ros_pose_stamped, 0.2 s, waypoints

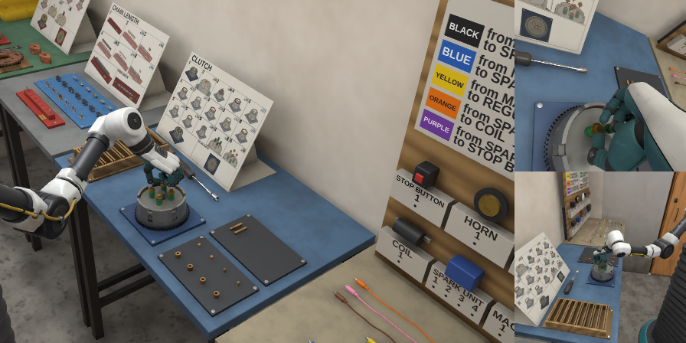R 568 -315 952, -3 7 -100, 38 -92 -8, 6, tips 17 32 106, 18 62 108, 6 44 74, -10 40 66, -22 39 60. Base. Camera -544 -845 1852, 80 20 -57, 28 -96 7
pose: {position: {x: 0.5681, y: -0.3154, z: 0.9520}, orientation: {x: -0.981, y: -0.192, z: 0.007, w: 0.038}}
gripper: {position: 0.0061}
thumb: {thumb_x: 0.0170, thumb_y: 0.0318, thumb_z: 0.1063}
index: {index_x: 0.0178, index_y: 0.0622, index_z: 0.1077}
middle: {middle_x: 0.0061, middle_y: 0.0437, middle_z: 0.0742}
ring: {ring_x: -0.0101, ring_y: 0.0403, ring_z: 0.0657}
little: {little_x: -0.0216, little_y: 0.0390, little_z: 0.0595}
base: {forward: 0.0000, left: 0.0000, turn_left: 0.000}

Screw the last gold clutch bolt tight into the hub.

pose: {position: {x: 0.5698, y: -0.3168, z: 0.9512}, orientation: {x: -0.903, y: -0.428, z: 0.014, w: 0.032}}
index: {index_x: 0.0177, index_y: 0.0619, index_z: 0.1075}
middle: {middle_x: 0.0060, middle_y: 0.0439, middle_z: 0.0745}
ring: {ring_x: -0.0101, ring_y: 0.0404, ring_z: 0.0657}
little: {little_x: -0.0208, little_y: 0.0386, little_z: 0.0597}
